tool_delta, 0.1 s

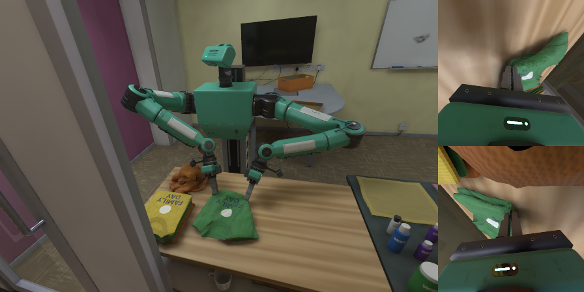R -61 621 718, 14 84 -53, 24 49 84, 5. L 77 619 671, -40 83 -38, -24 -50 -83, 2. Base. Camera 1458, -3 48 88, 100 7 0

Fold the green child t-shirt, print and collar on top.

R500505499500500500495 L500495499500500500498 B500500500
